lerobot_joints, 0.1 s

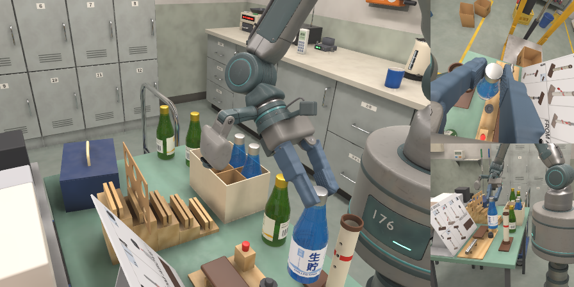R joints 31 30 123 50 67 25, 428 -36 287, 7 78 -62, 100 -9 1, 28. Torso joints 240. Base. Camera 840 244 628, -53 -71 -46, -81 58 3
{"j1.pos": 31.3, "j2.pos": 29.7, "j3.pos": 123.4, "j4.pos": 50.5, "j5.pos": 66.5, "j6.pos": 25.3, "grip.pos": 32, "t1.pos": 239.6, "forward.pos": 0.0, "left.pos": 0.0, "turn_left.pos": 0.0}

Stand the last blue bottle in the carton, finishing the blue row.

{"j1.pos": 37.7, "j2.pos": 28.4, "j3.pos": 122.9, "j4.pos": 52.2, "j5.pos": 66.7, "j6.pos": 28.0, "grip.pos": 1, "t1.pos": 239.7, "forward.pos": 0.1, "left.pos": -0.1, "turn_left.pos": 0.0}
